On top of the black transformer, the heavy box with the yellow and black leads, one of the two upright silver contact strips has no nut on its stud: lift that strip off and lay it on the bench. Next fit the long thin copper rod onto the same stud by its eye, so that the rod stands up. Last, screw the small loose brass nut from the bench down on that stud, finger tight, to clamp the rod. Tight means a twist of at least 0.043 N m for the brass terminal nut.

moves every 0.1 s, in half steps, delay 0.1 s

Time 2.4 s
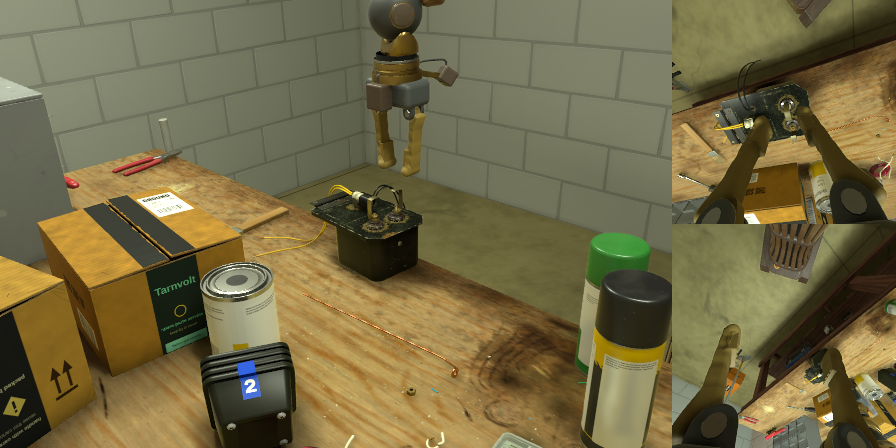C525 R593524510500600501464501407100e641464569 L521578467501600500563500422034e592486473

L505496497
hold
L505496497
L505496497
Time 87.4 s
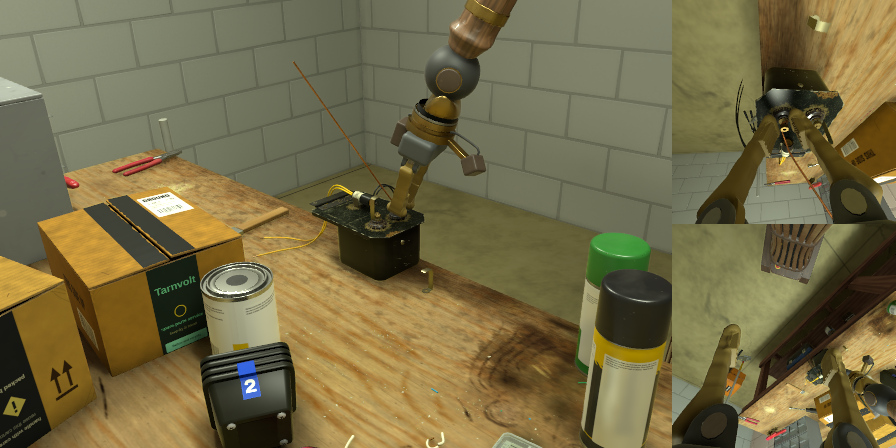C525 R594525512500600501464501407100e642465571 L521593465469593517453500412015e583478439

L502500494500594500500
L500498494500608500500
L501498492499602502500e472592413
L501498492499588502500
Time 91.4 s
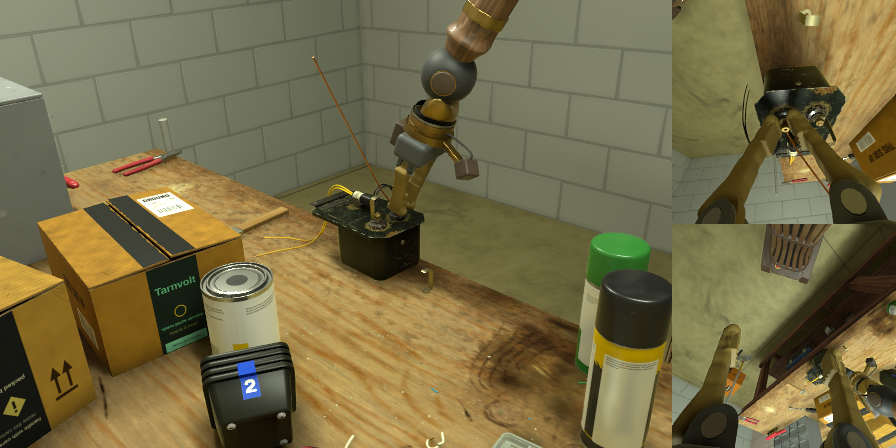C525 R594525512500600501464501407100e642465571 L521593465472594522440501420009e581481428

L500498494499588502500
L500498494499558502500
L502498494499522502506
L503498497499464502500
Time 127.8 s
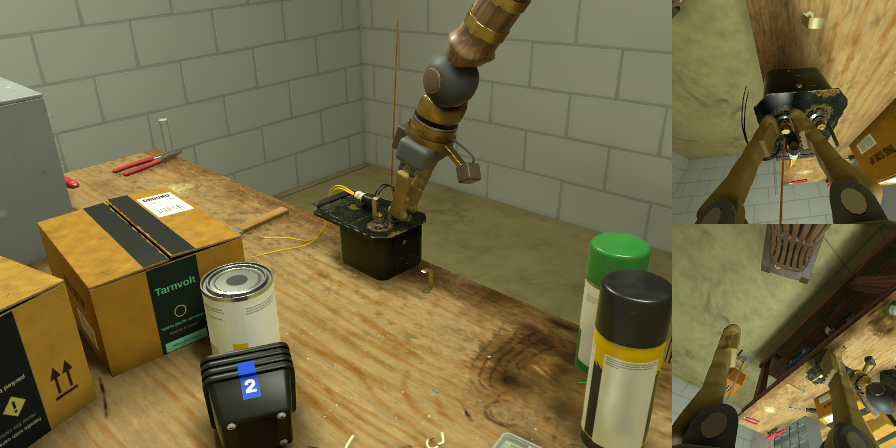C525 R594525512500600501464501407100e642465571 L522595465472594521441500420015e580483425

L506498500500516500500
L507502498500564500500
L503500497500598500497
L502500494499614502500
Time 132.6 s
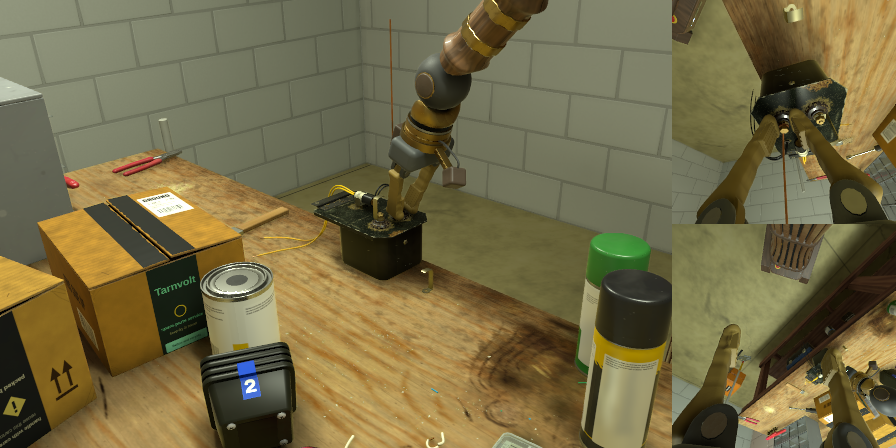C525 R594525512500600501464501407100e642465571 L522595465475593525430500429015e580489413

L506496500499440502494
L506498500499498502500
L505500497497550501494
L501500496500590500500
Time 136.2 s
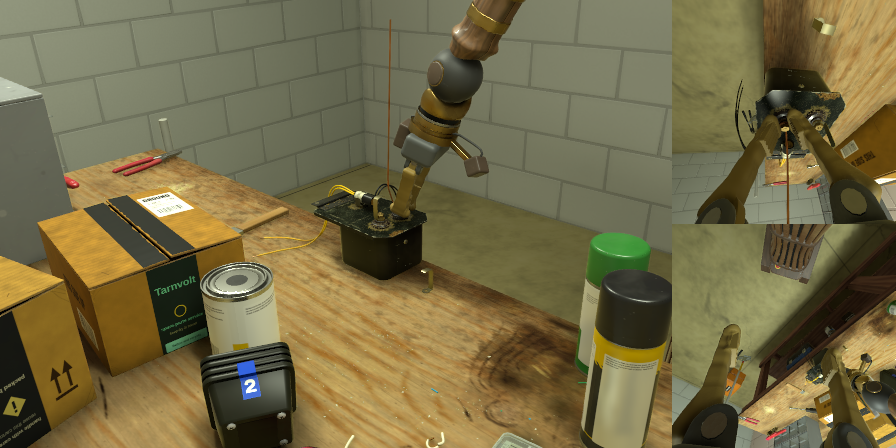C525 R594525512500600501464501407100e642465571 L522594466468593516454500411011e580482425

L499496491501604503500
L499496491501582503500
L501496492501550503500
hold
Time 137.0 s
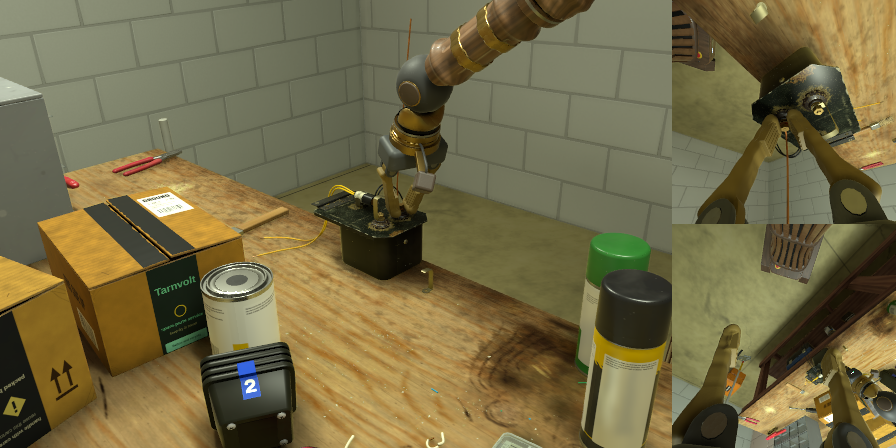C525 R594525512500600501464501407100e642465571 L521594466488593534406500466010e579501402

L504498495499424502500e488464559
L508498501499394502500
L509498503500384500500
L509498503500382500500
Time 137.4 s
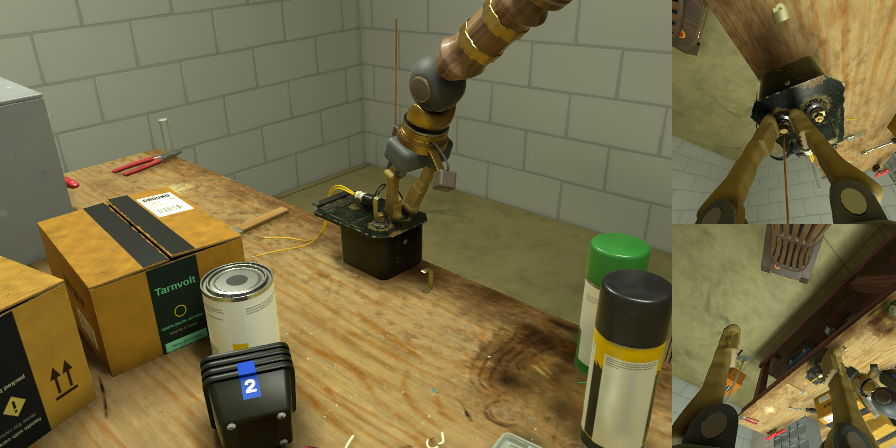C525 R594525511500600501464501407100e642465571 L522595465478593528421500438015e580494408

L506496500500408500500
L504496499499448502493
L504498499499506502500
L506500496497556501500
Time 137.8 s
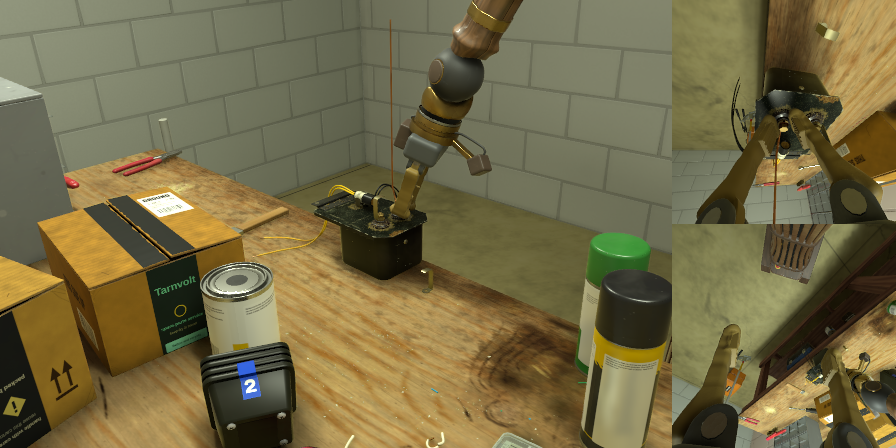C525 R594525512500600501464501407100e642465571 L522594466467593514462501408015e581480433

L503500492500592500500
L501498492500610500500
L499498491502608501497
L499498491501596503500
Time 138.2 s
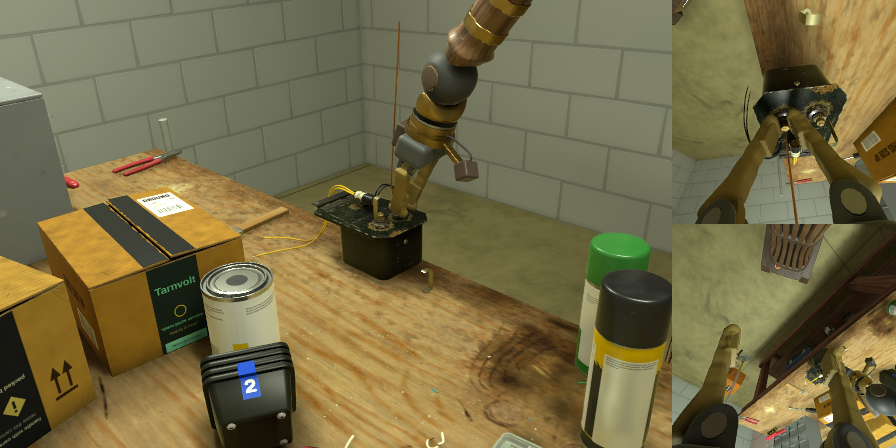C525 R594525511500600501464501407100e642465571 L522594466475594524431500427010e579489414

L499498491501570503500
L501498492501538503505
L501498492499490502500
L504498495499442502500e489482545
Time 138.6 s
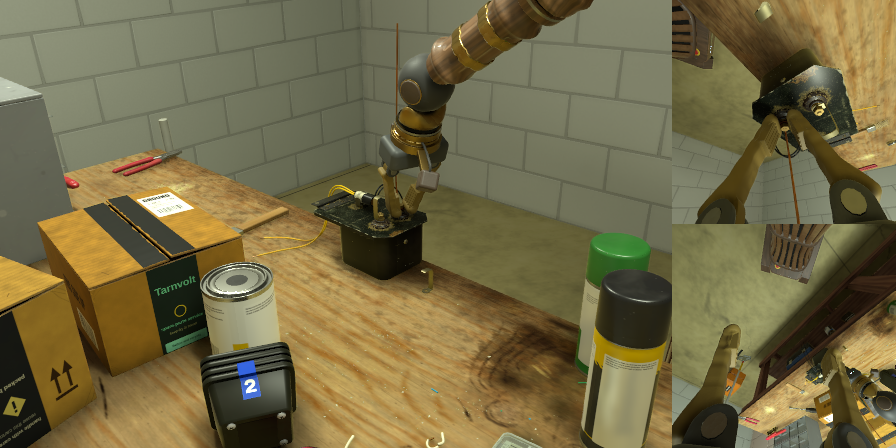C525 R594525512500600501464501407100e642465571 L521594466488593533407501464012e579501402

L506498500499406502500
L509498503499388502500e489418644
L509498503500380500500e496416693
L506496500499398502500
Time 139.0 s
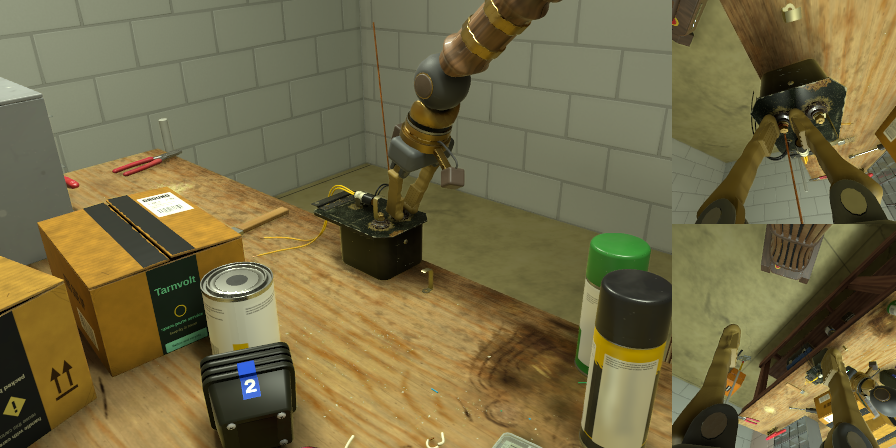C525 R594525511500600501464501407100e642465571 L522595465475593526428500430015e579491411

L504494499499434502500
L505498497499488502493
L505500497500542500500
L504502495498582499500
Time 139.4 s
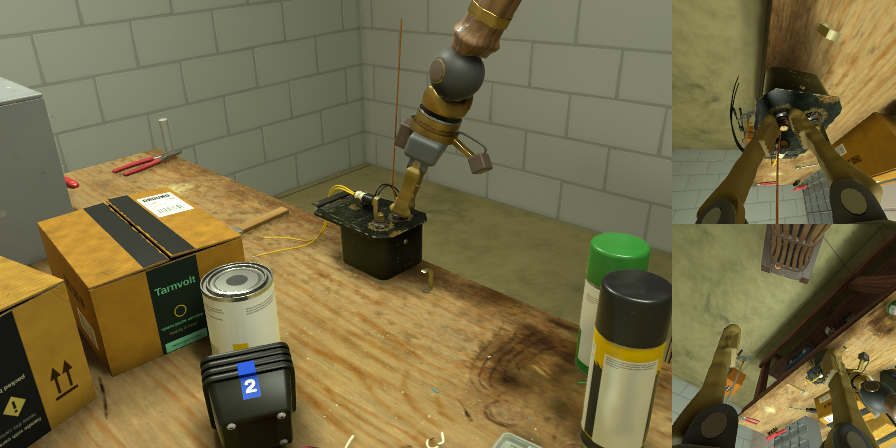C525 R594525512500600501464501407100e642465571 L522594466467593513464500407012e582480434

L503500492497608501500
L501498492499612502500
L499498489501604503500
L499498489501578503500
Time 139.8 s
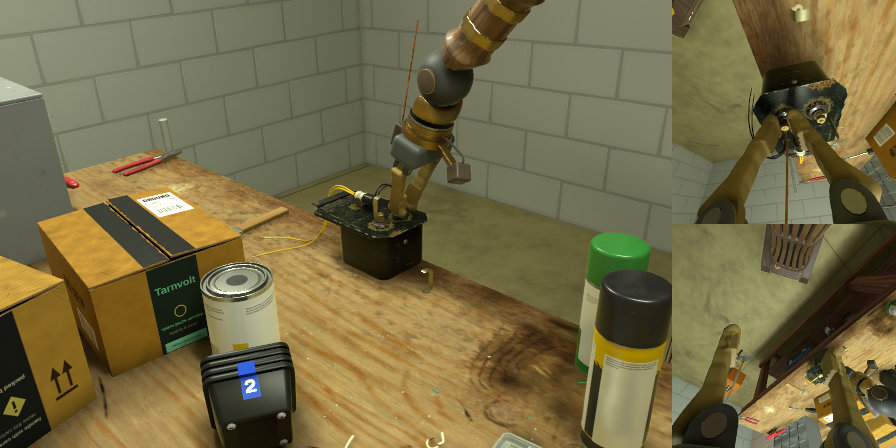C525 R594525511500600501464501407100e642465571 L522594466478594527424500436009e579491410

L501498490501548503500
L501498492499502502506
L503498492499450502500
L504500495499410502500e488450580
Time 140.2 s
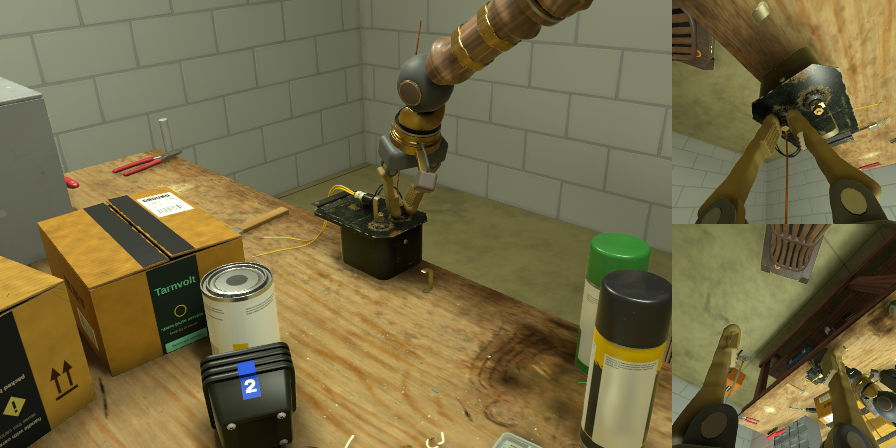C525 R594525512500600501464501407100e642465571 L521594466488593534407501464009e580501402

L509498503499388502500
L509498503499378502500
L508496501500392500500
L504496499499428502500
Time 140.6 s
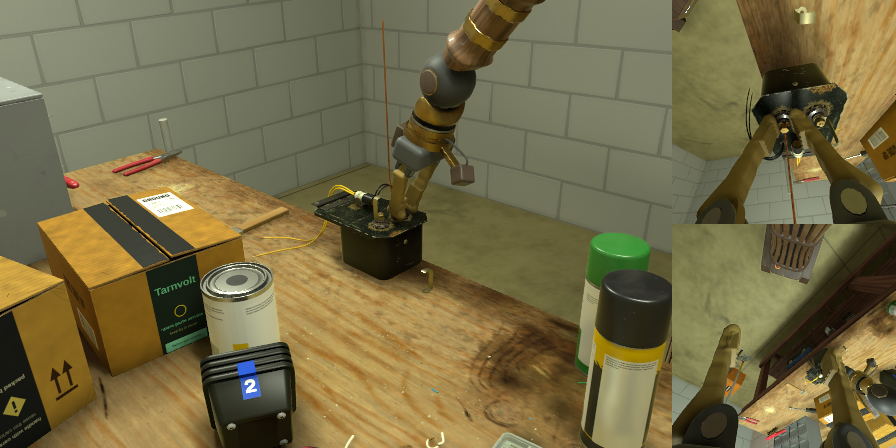C525 R594525512500600501464501407100e642465571 L522595466472593522439501421015e580486418

L506498500499480502493
L507500498500536500500
L505500497498580499500
L503500492500608500500
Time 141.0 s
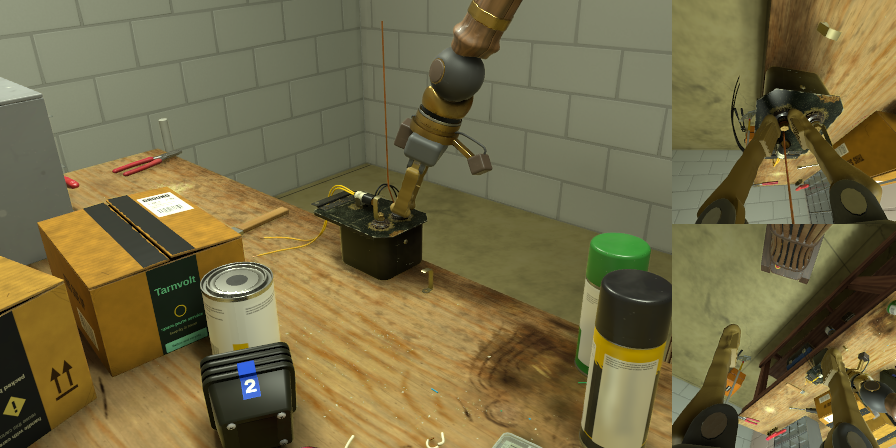C525 R594525512500600501464501407100e642465571 L522594466467593515460500409011e581480432

L501498490499614502500
L499498489501604503497
L499498489501580503500
L501498490501550503500
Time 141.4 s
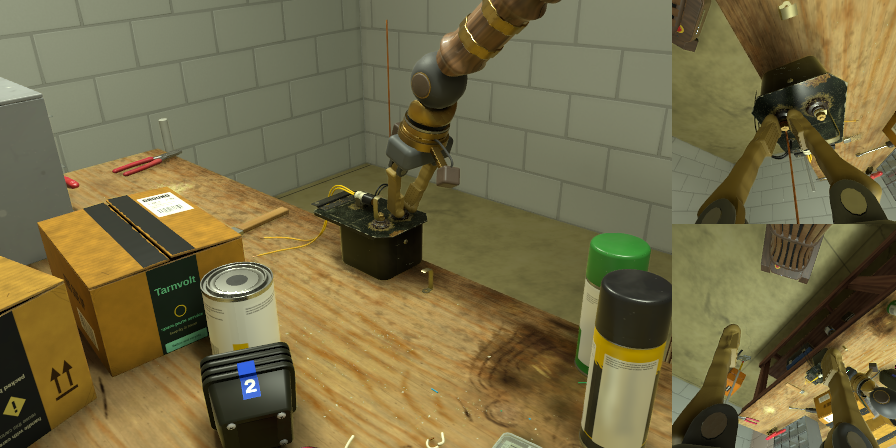C525 R594525512500600501464501407100e642465571 L522594466482594530416500446010e579496406

L501498492501506503505
L503498492499456502500e490492537
L506498496499414502500e488454572
L509498503497392501500e488422629
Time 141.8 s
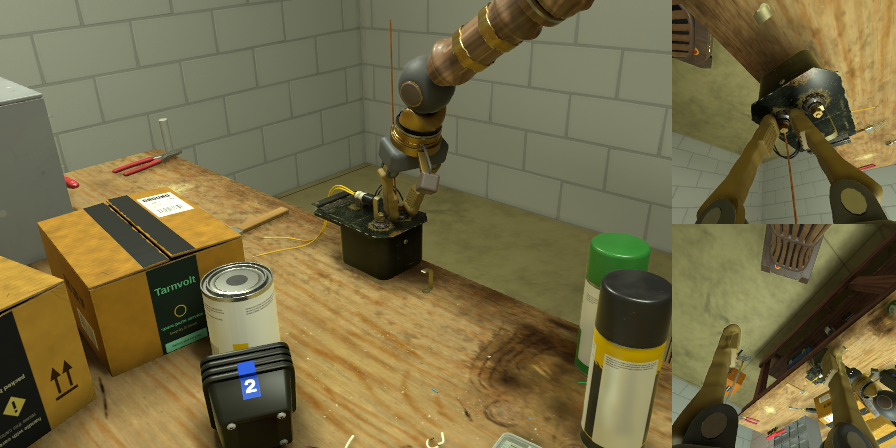C525 R594525512500600501464501407100e642465571 L521595465485593533409501458016e580500403

L509498505500382500500e494414681
L506496500500390500500
L505496497499422502500
L505496497499468502493
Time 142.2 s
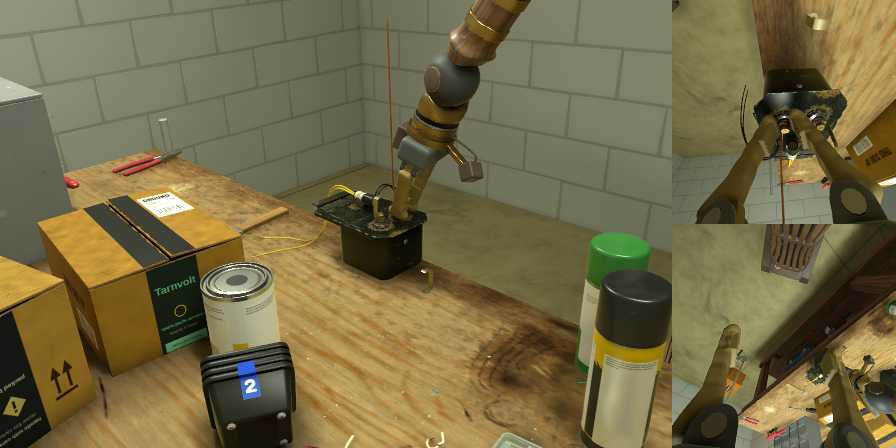C525 R594525512500600501464501407100e642465571 L522595466470594518450501413015e580482426

L505500497499526502500
L504500495497572501500
L503500492497604501500
L501498492499614502500
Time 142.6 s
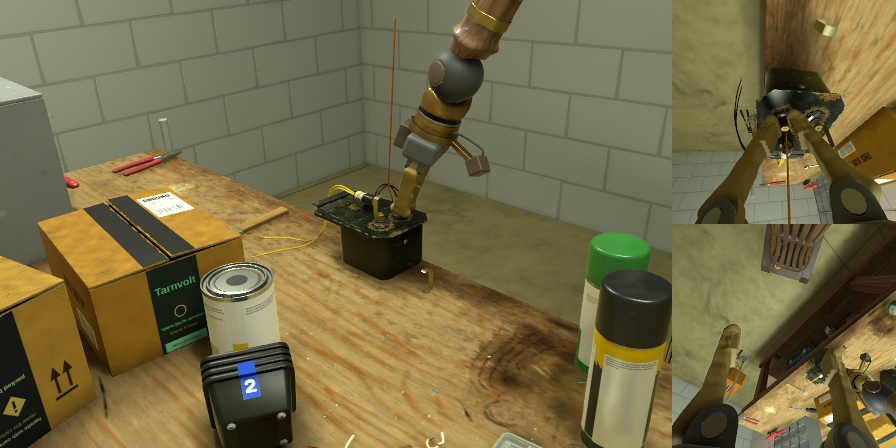C525 R594525512500600501464501407100e642465571 L522594466469593517451500413010e581482428

L499496491501606503497
L499496491502588501500
L499496491501556503500
hold
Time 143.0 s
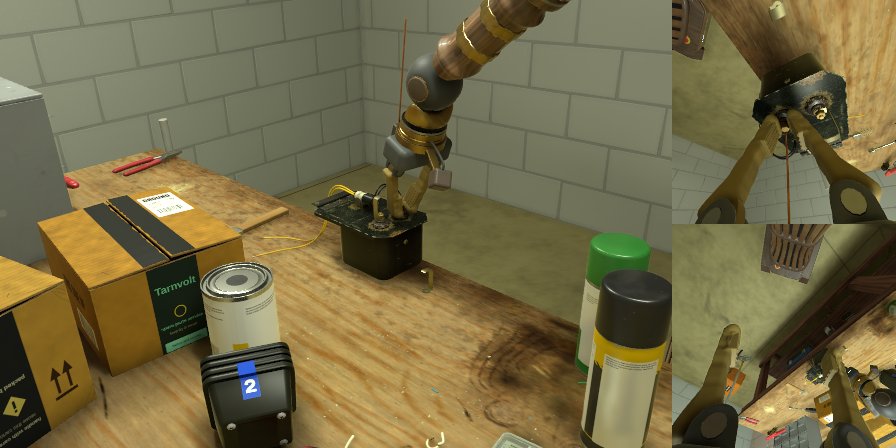C525 R594525512500600501464501407100e642465571 L522594466484594532411500454009e579498404

L501496492
L501496492499502502500
hold
hold
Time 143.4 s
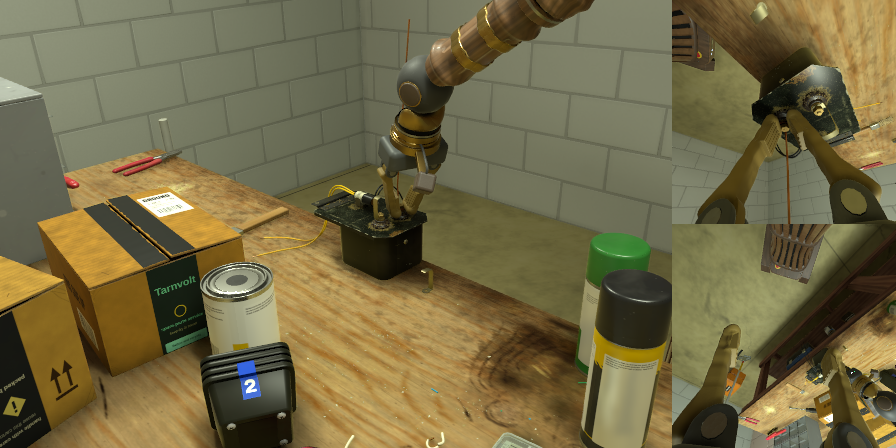C525 R594525512500600501464501407100e642465571 L522594466488593534406500466009e579501402

L502496494499462502506
L504498495499424502500e488466561
L505498497497394501500
L509498503500382500500
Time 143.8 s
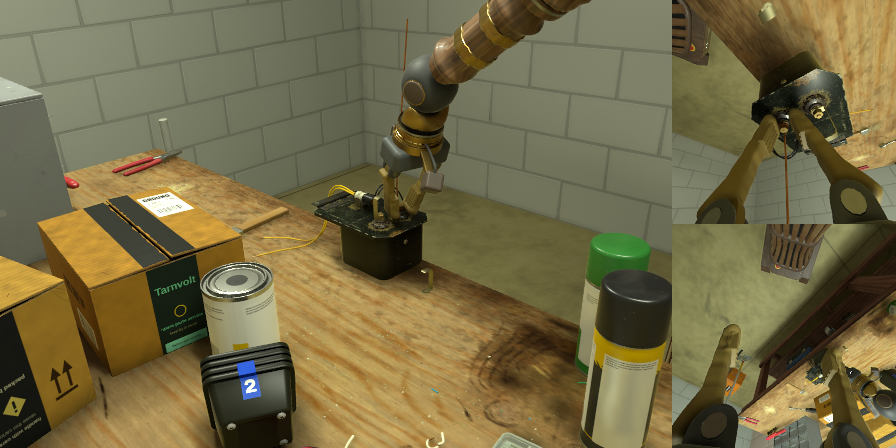C525 R594525511500600501464501407100e642465571 L521595465483593531413500451015e580497404

L509496503500380500500
L506496500499410502500
L504496499499450502493
L504498499499510502500
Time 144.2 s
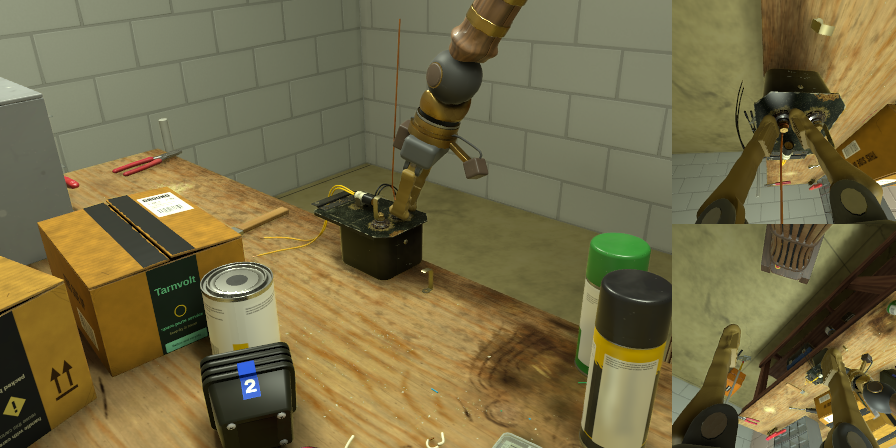C525 R594525512500600501464501407100e642465571 L522594466468593515458501409015e581481430

L506500496500558500500
L503500492500596500500
L501498492499614502500
L499498489499610502497
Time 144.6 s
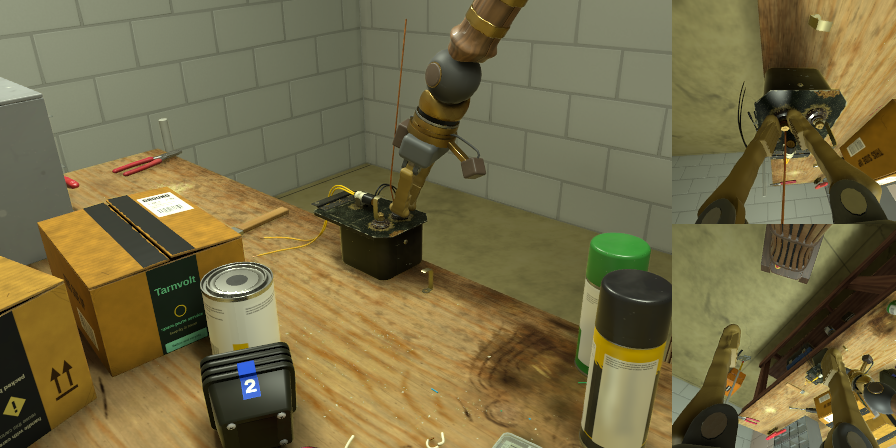C525 R594525512500600501464501407100e642465571 L522594466471594521443501418009e580485420

L499498489501596503500
L499498489501564503500
L501498492501530503506
L503498492499480504500
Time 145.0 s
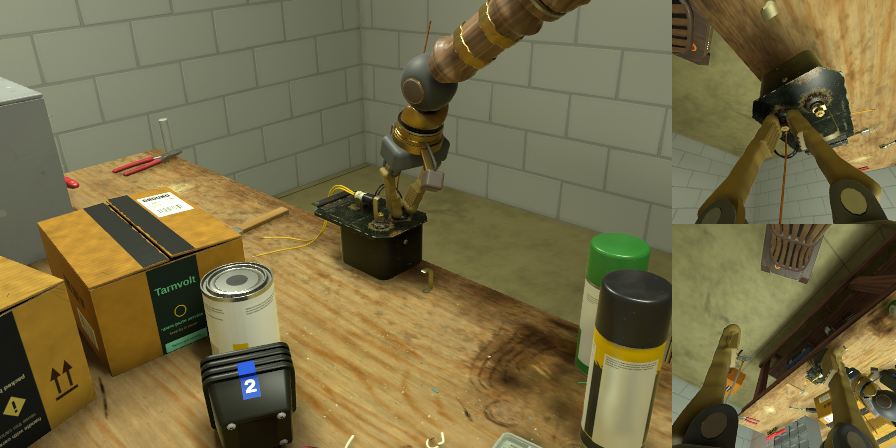C525 R594525512500600501464501407100e642465571 L522594466487593533408501460009e580500402

L505498497499434502500
L508498503497400501500e488436599
L509498505500386500500e490418655
L509498503500382500500
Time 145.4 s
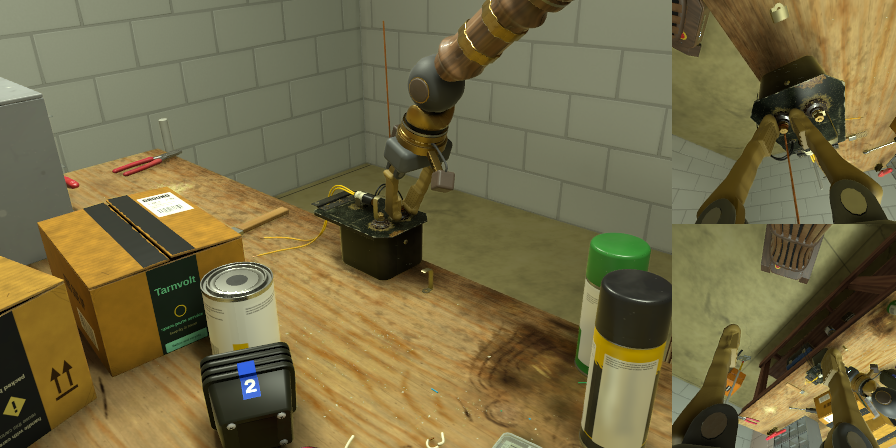C525 R594525512500600501464501407100e642465571 L521595465479593529420500440015e580494407

L505496497499404502500
L505494497499442502493
L505498497499500502500
L505500497500552500500
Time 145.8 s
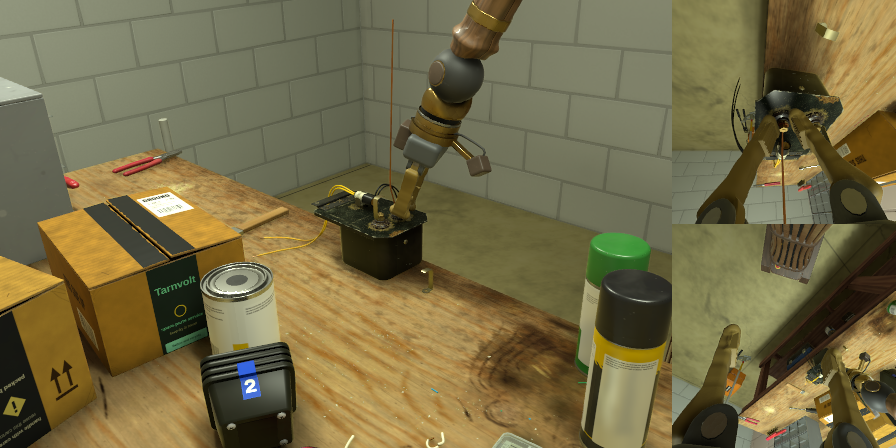C525 R594525512500600501464501407100e642465571 L522595466467593514461500408015e582480434

L502500494497590501500
L501500492499612502500
L501498492499612502497
L499496489501600503500
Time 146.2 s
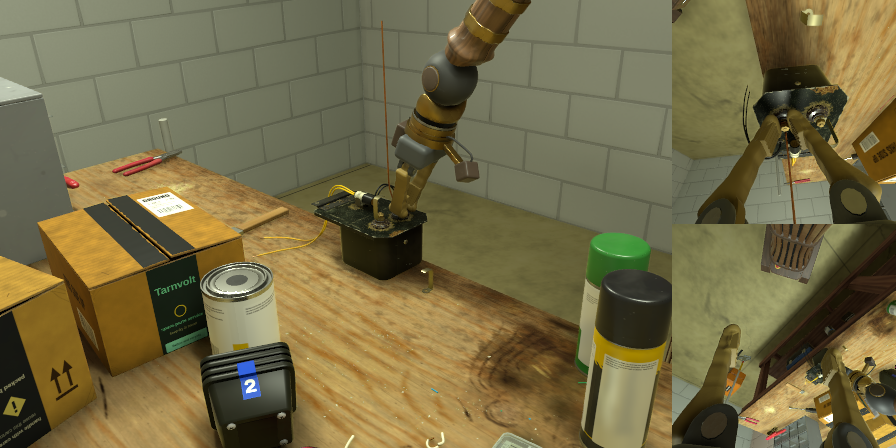C525 R594525511500600501464501407100e642465571 L522594466472594522439500421010e579488416

L501496490501570503500
L501496490501540503505
L501498492499490502500
L504498495499442502500
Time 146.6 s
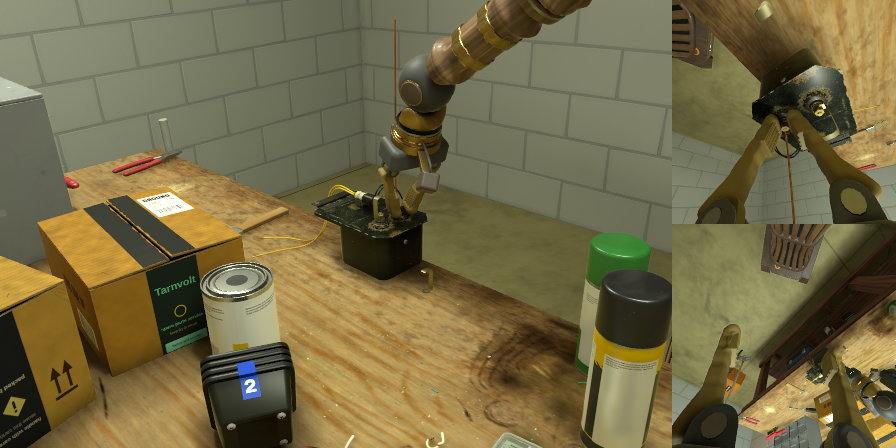C525 R594525512500600501464501407100e642465571 L521594466487593534407501463011e579501403

L506498502497404501500e488442593
L509498503497386501500
L509498503500378500500
L508496501499400502500
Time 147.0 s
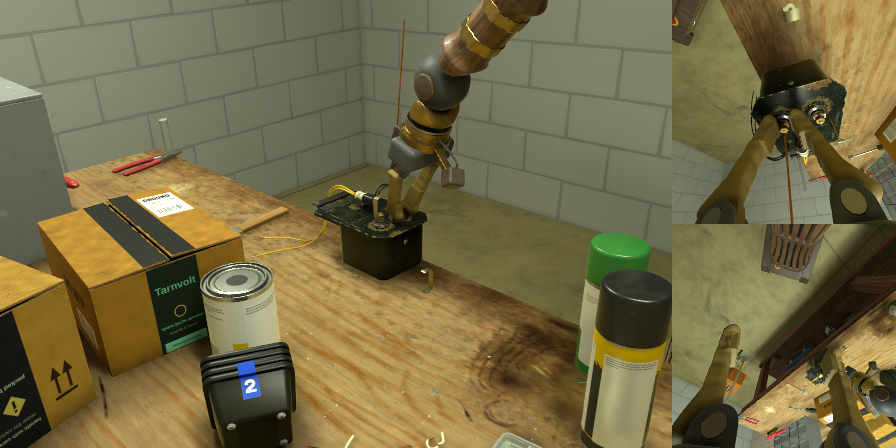C525 R594525512500600501464501407100e642465571 L522595466475594525429500430015e579490412

L504496499499436502494
L504498499499492502500
L505500497500546500500
L504500495500586500500
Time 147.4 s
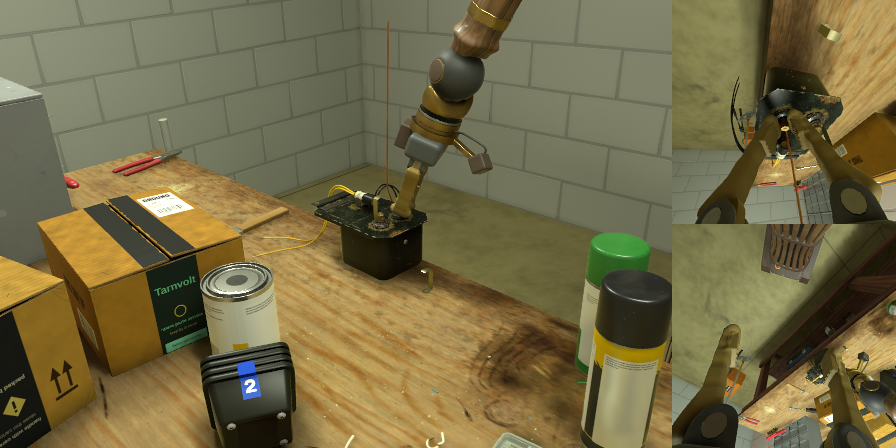C525 R594525512500600501464501407100e642465571 L522594466467593513464500407011e582480434

L501498492500610500500
L501498492499612502497
L499498489501602503500
L499498489501574503500
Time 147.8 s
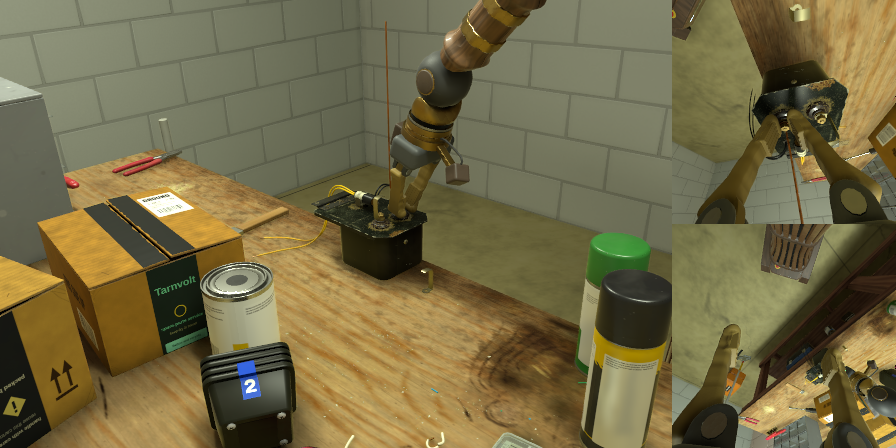C525 R594525511500600501464501407100e642465571 L522594466478594527422500437010e579493409

L501498490501544503505
L501498492501496503500
L503498492499446502500
L506498500499408502500e488446585
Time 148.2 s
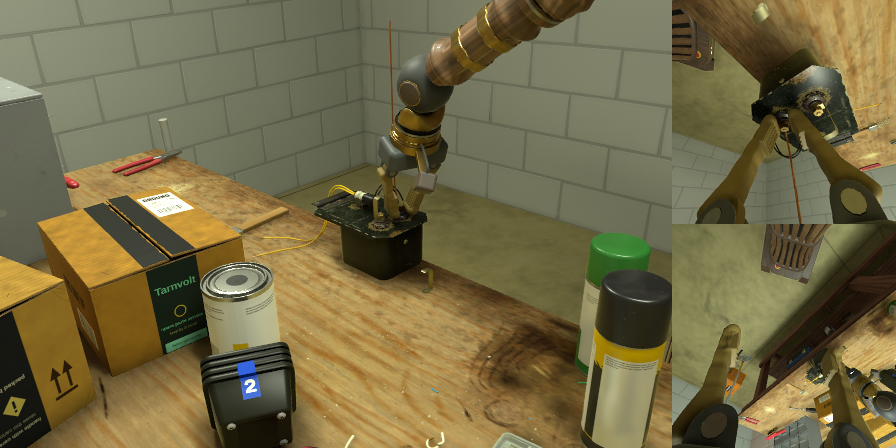C525 R594525512500600501464501407100e642465571 L521595465487593533407500463015e579501402

L509498503497388501500
L509498505500380500500e496420687
L506496500500396500500e503444685
L505494497499430502500
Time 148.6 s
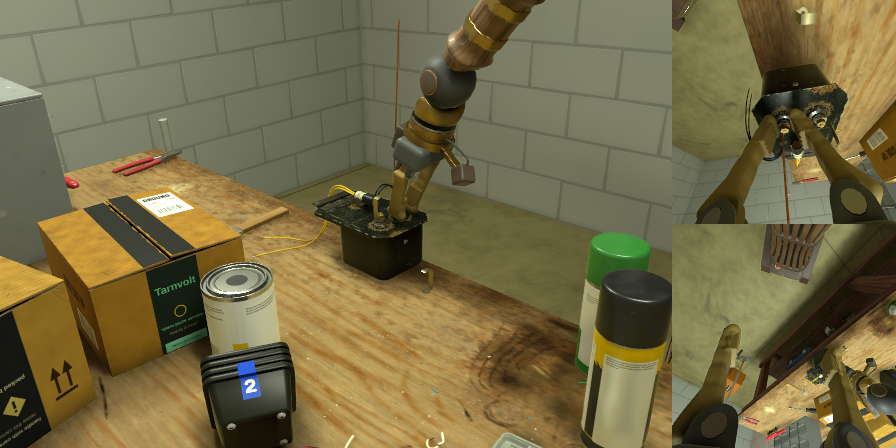C525 R594525512500600501464501407100e642465571 L522595466472594521440500420015e580486419

L505496497499482502493
L505500497499538502500
L504502495500580500500
L503500492499606502500
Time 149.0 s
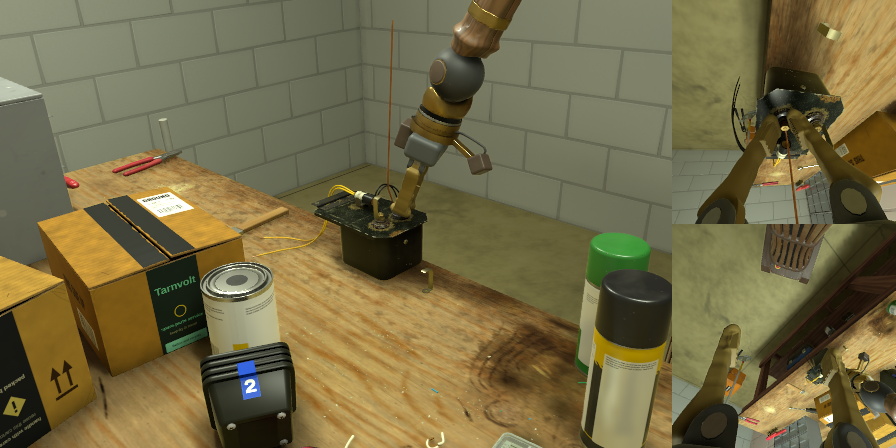C525 R594525512500600501464501407100e642465571 L522594466468593515459500409010e582480433

L499498491499612502500
L499496491499604502497
L499496489499582502505
L499498489501550503500
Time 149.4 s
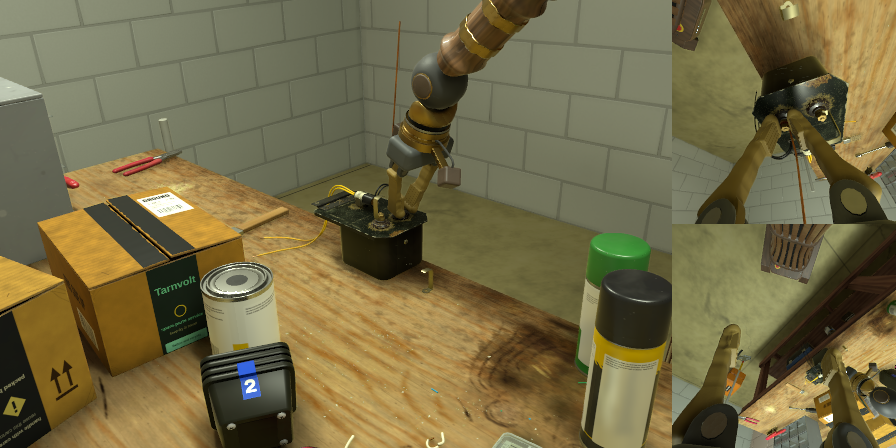C525 R594525512500600501464501407100e642465571 L522594466482594530416501446010e579495407

L499500491501524504500
hold
L501500492
hold
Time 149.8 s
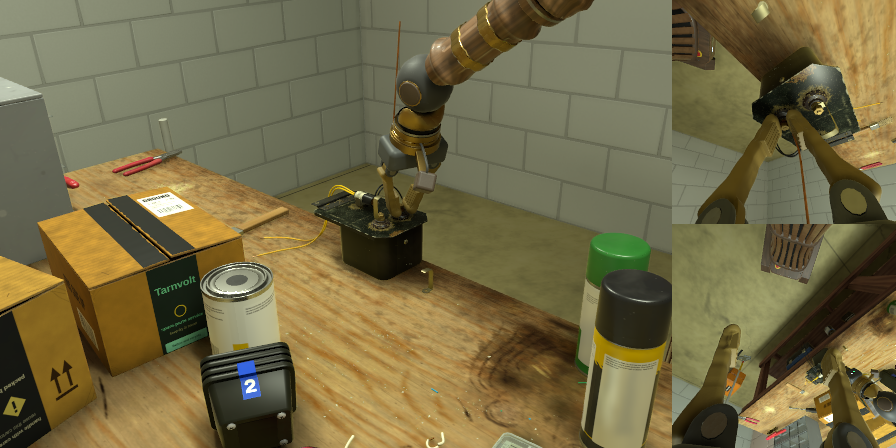C525 R594525512500600501464501407100e642465571 L522594466488593534406501465009e579501402

hold
hold
L503500492497464501510
L506500496497428501506e488466561
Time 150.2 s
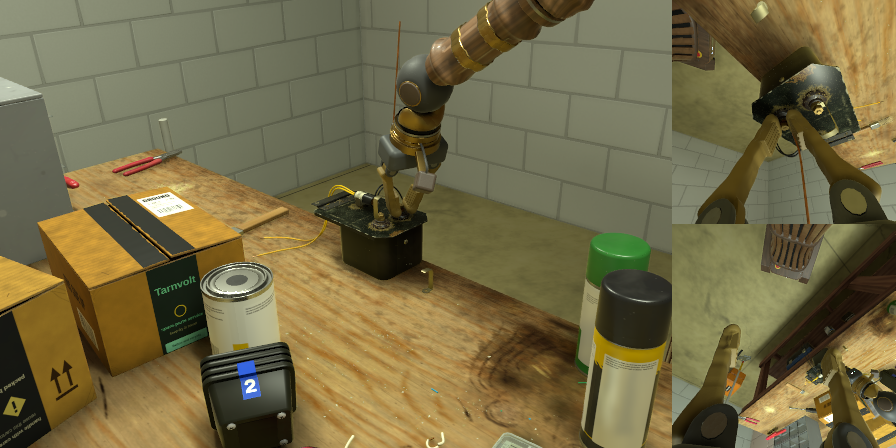C525 R594525512500600501464501407100e642465571 L522594466488593534406501466009e580501402

L507502498497396501500
L509502503499384502500
L509498503499380502500
L506496500499382502500
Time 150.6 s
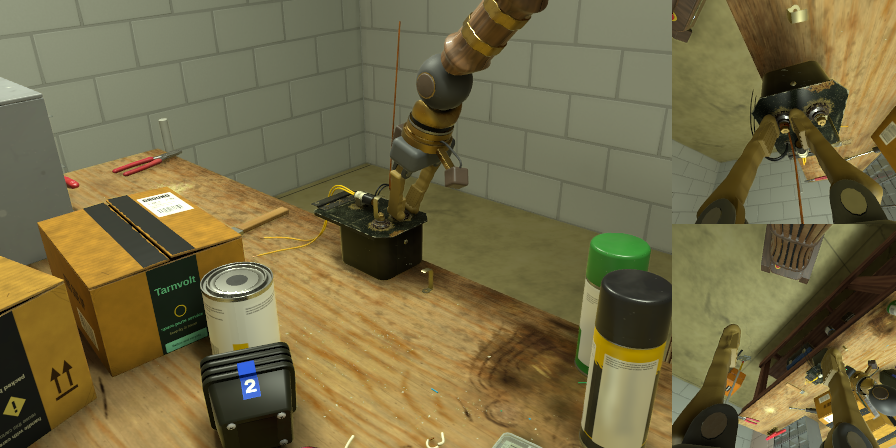C525 R594525511500600501464501407100e642465571 L522595465477594527426500433015e579489414

L504494499499410502500
L504496501499446502500
hold
hold
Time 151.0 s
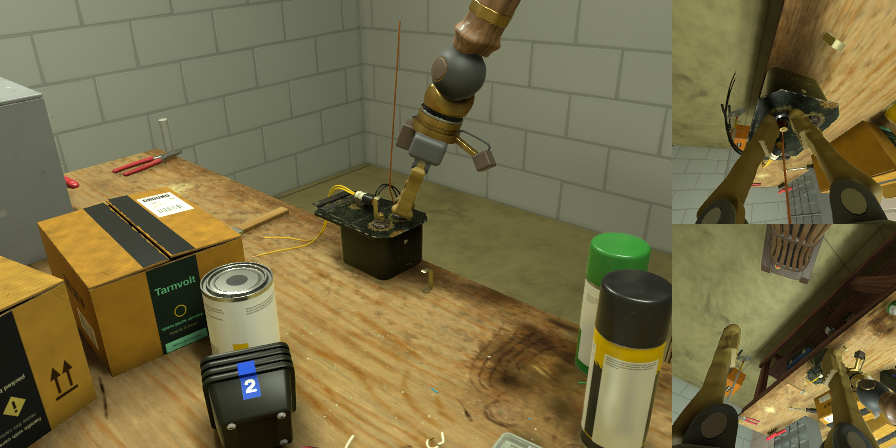C525 R594525512500600501464501407100e642465571 L522594466465593508479500402015e583478442

hold
hold
hold
hold
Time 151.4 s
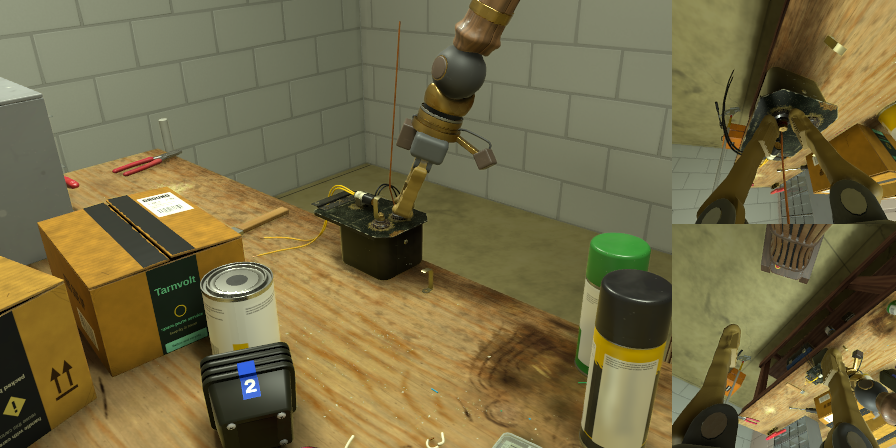C525 R594525512500600501464501407100e642465571 L522594466465593506483500402015e584478444

L508502501
hold
hold
hold
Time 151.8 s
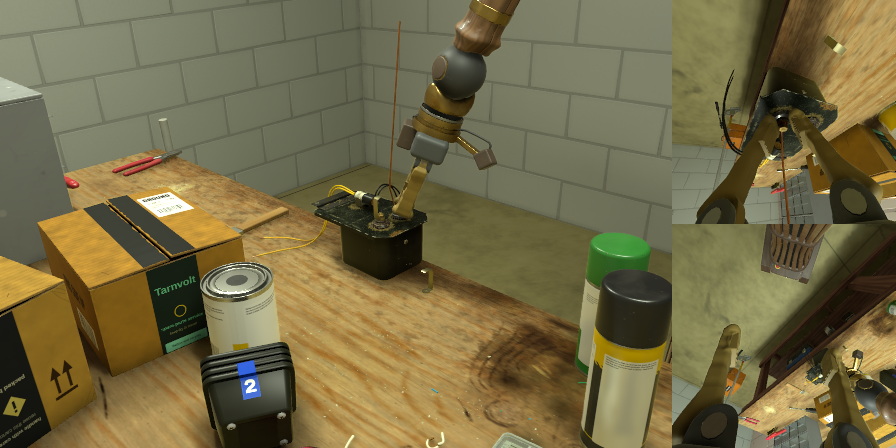C525 R594525512500600501464501407100e642465571 L522594466465593506482500402015e584478444

L507502504
L506502506
hold
L507502504500504500493
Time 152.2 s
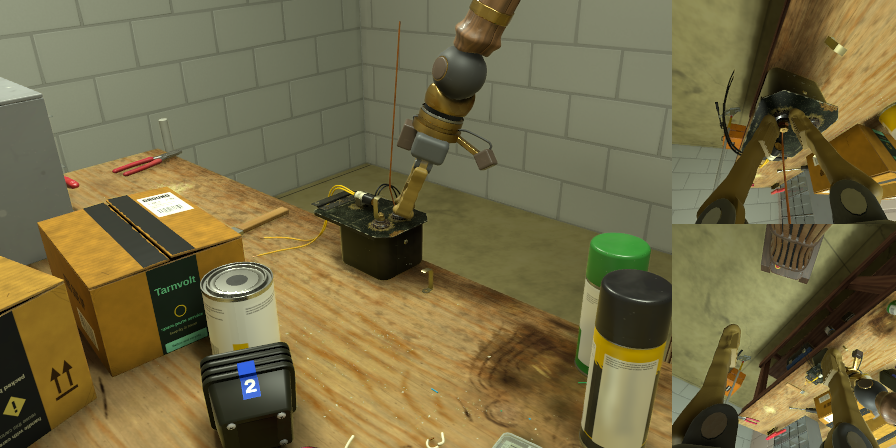C525 R594525512500600501464501407100e642465571 L522595466465593506482500402015e584478444

L508500503500516500500
L508502501500534500500
L506504502500560500500
L506504502500584500500
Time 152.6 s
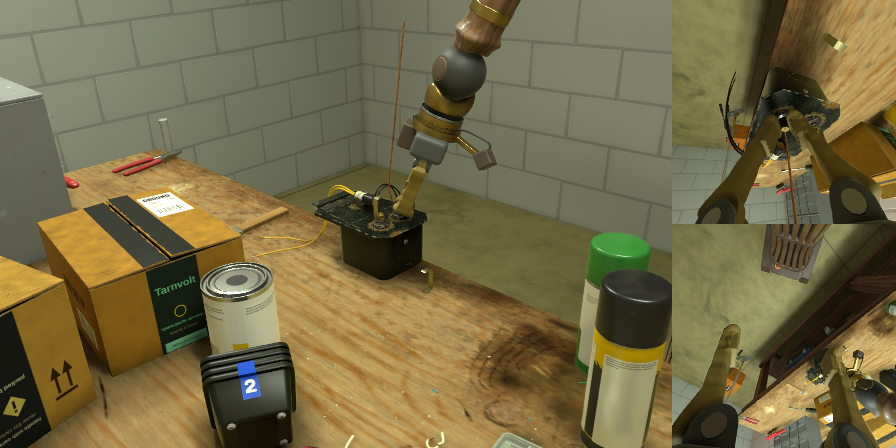C525 R594525512500600501464501407100e642465571 L522594466465593508479500402009e583479441

L504502501499600502500
L503502499499604502500
L501500496501590503500
L501500496501568503497
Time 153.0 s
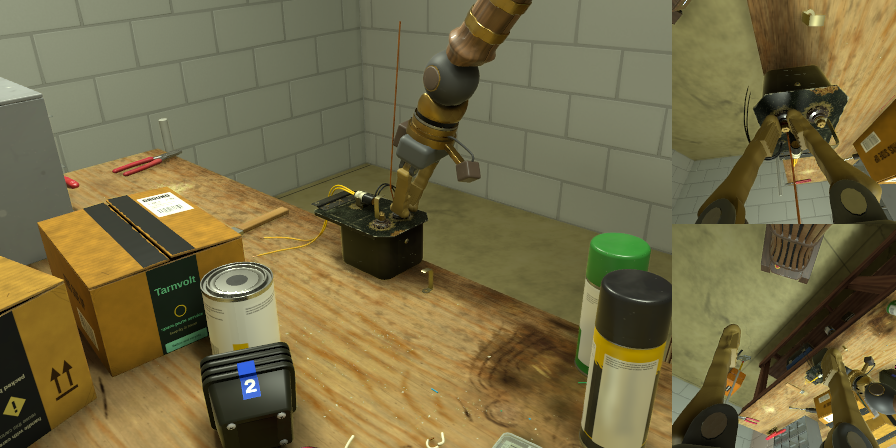C525 R594525511500600501464501407100e642465571 L522595466474594523433500426010e580488416

L501500496501542503505
L501500496499516502510
L503500497499476502505
L506500502497436501500
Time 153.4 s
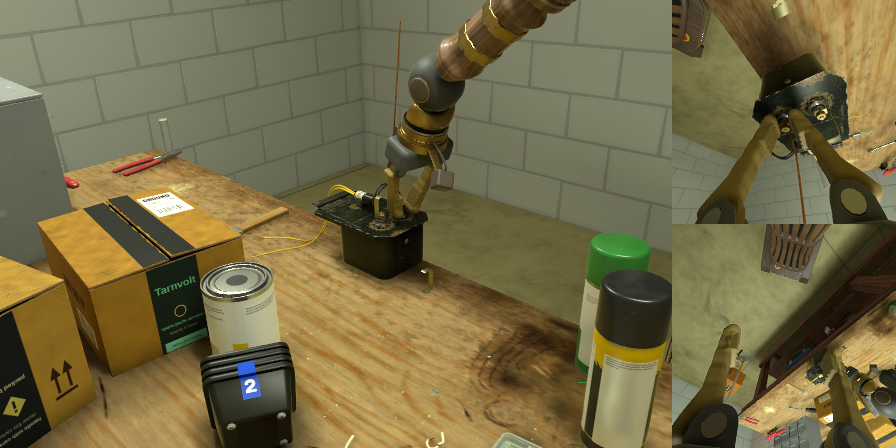C525 R594525512500600501464501407100e642465571 L522595466482593531414501449020e580497405

L511498506497402501500
L507498504497384501500e501428703
L505496504499390502500
L504496501499410502500
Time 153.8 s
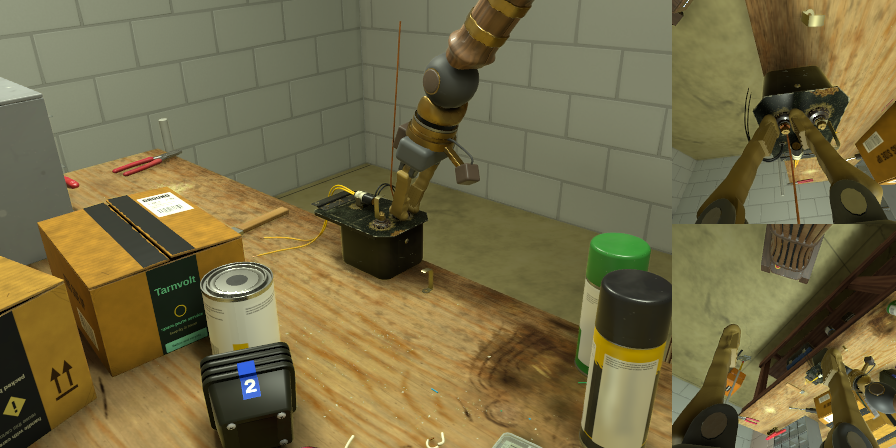C525 R594525511500600501464501407100e642465571 L522595466471594520444500417015e580484423

L502496501501444503500
L504500499499474502494
L504500499499504502500
L506500500497528501500
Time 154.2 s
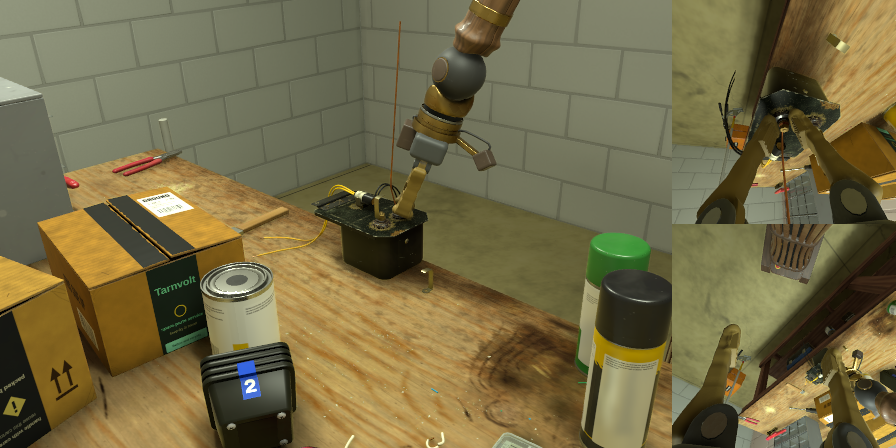C525 R594525512500600501464501407100e642465571 L522595466465593508480500402015e584478444

L507504498498556499500
L507504498500582500497
L505504497500600500500
L503502497500606500500
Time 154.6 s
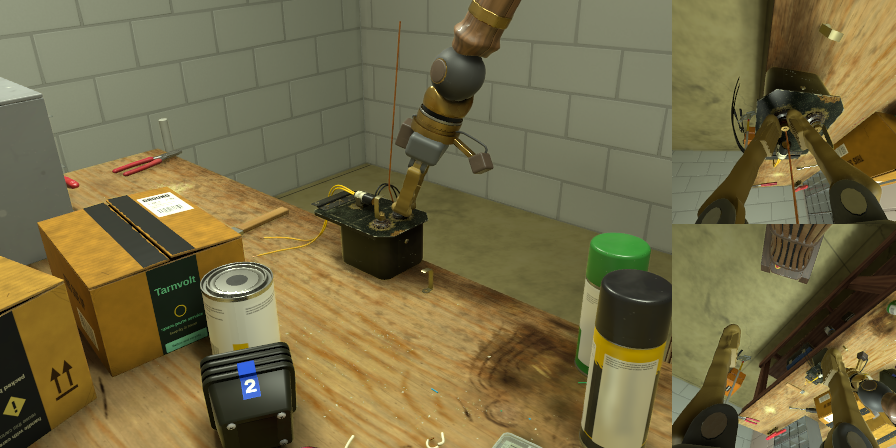C525 R594525512500600501464501407100e642465571 L522594466468593515458500409009e582480434

L502502494499592502500
L500502494499572502500
L501502492501544503500
L500502494499520502506
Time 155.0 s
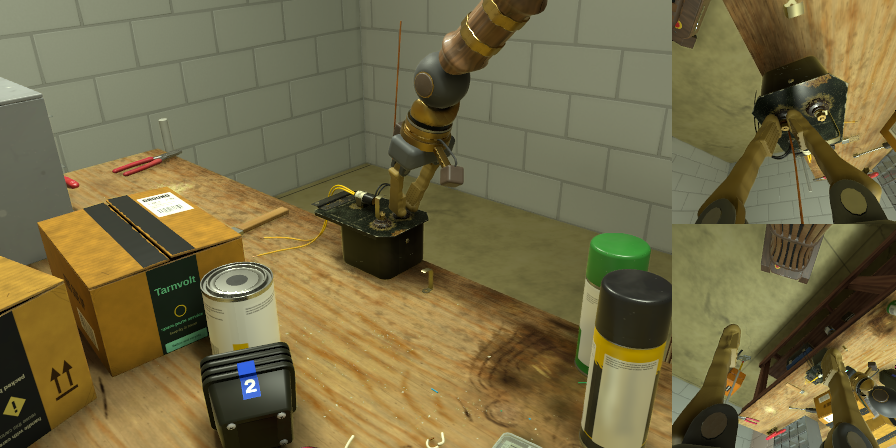C525 R594525512500600501464501407100e642465571 L522594466480594529419501442009e579493408

L502502494499480502500
L504502499499440504500
L508500503497406503500
L507498504497388501500
